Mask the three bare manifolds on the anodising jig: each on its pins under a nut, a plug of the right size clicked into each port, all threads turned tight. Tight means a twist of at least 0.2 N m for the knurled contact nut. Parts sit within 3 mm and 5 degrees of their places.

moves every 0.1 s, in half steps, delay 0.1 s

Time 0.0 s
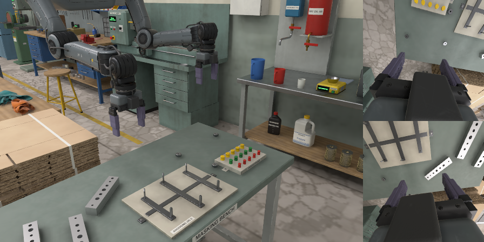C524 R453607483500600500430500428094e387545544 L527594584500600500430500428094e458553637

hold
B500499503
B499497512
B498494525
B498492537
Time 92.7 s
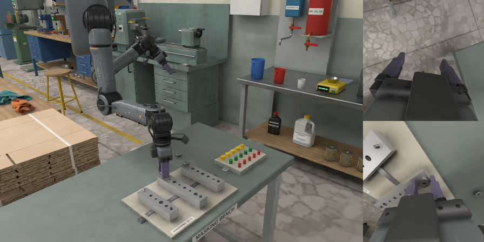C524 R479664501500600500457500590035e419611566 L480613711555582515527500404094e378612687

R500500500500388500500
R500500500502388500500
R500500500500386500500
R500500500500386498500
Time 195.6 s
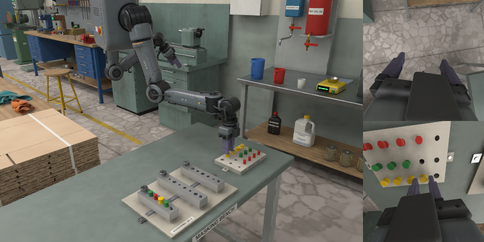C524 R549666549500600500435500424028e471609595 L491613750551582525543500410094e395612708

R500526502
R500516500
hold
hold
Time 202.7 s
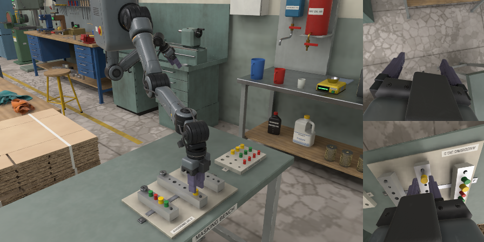C524 R510659471500600500429500430028e474589553 L491613750551582525543500410094e395612708

R551502561
R571500579
R579500591
R581500593
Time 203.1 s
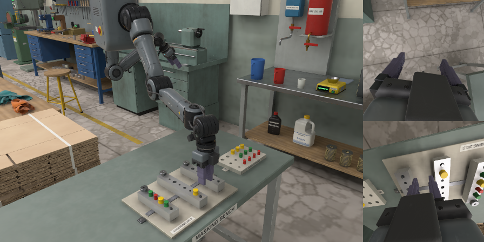C524 R521659484500600499429499430028e476595562 L491613750551582525543500410094e395612709

R583502591
R583502591
R581500591
R581500591
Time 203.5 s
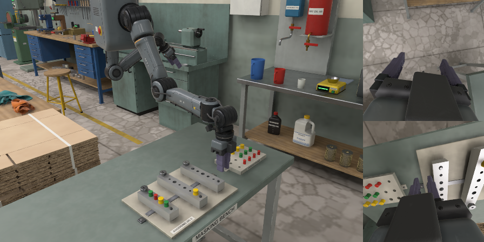C524 R539659504500600499429499430022e480599573 L491613750551582525543500410094e395612709

R581500591
R577500587
R565510573
R549518555
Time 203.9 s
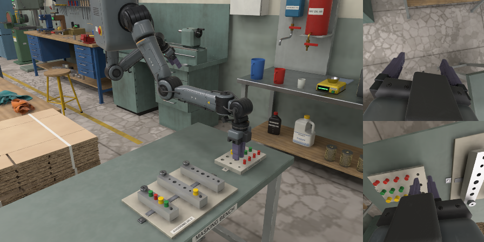C524 R557659525500600499429499430022e486600580 L491613750551582525543500410094e395612709

R530526532
R514532514
R504526506
R500514500
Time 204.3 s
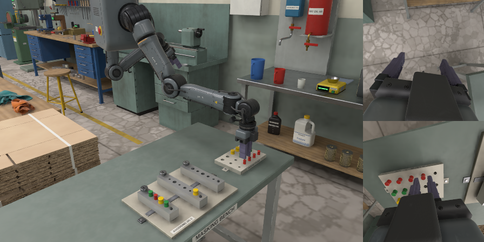C524 R565664533500600500429499430022e490598583 L491613750551582525543500410094e395612709

hold
hold
R500500500
hold
R500504500
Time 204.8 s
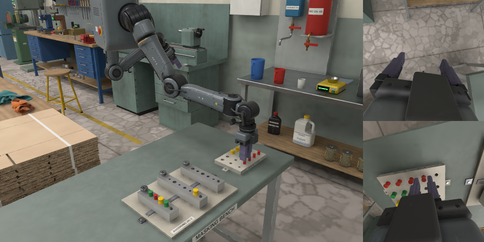C524 R565666533500600500429500430022e491598583 L491613750551582525543500410094e395612708

R498516500
R498526500
R500526502
R500516500
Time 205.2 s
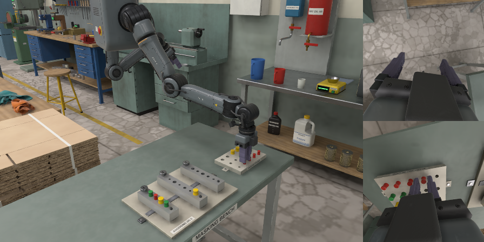C524 R565670533500600500429500430022e491598583 L491613750551582525543500410094e395612708

hold
hold
R500500500502500500478
hold
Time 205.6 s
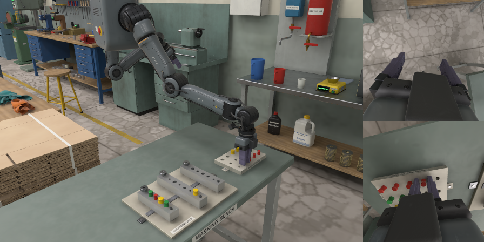C524 R565672533500600500429500430022e491598583 L491613750551582525543500410094e395612708

R502500500
hold
hold
hold
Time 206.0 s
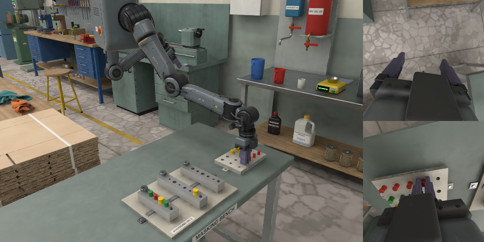C524 R565672533500600501429500430011e492597583 L491613750551582525543500410094e395612708

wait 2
R498484500
R494464496
R482450482
R464446464
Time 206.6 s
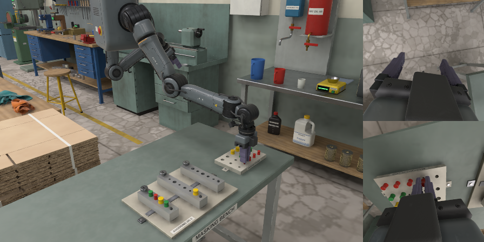C524 R564668533500600500429500430011e491598583 L491613750551582525543500410094e395612708

R441460443
R421480425
R411492417
R411498415
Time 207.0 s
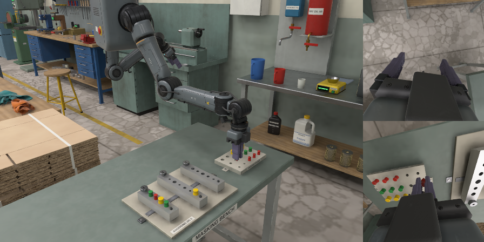C524 R552659521500600501429501430011e483601580 L491613750551582525543500410094e395612708

R413500415
R411500415
R411500415
R411500415
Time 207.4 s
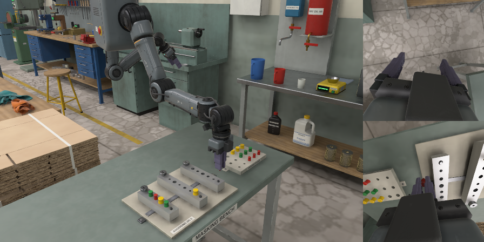C524 R532659502500600501429501430011e477601574 L491613750551582525543500410094e395612708

R413500417
R417500421
R431500433
R449500449
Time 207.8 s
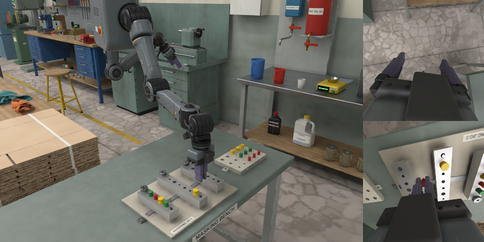C524 R512659483500600501429501430011e472597564 L491613750551582525543500410094e395612708

R470502472
R486504488
R496504496
R500506500
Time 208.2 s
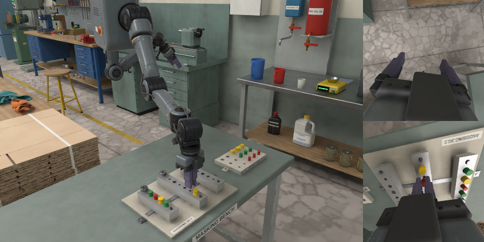C524 R504659476500600501429500430011e470595559 L491613750551582525543500410094e395612708

hold
R500504502
hold
hold
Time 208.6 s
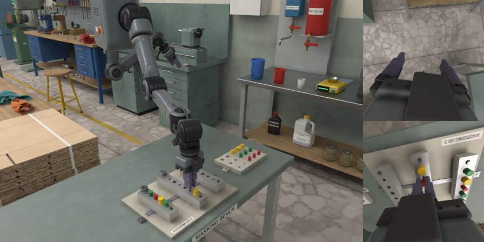C524 R504660476500600501429500430011e470595559 L491613750551582525543500410094e395612708

hold
R500502500
R500506500
R500508498498500500500
R500510500
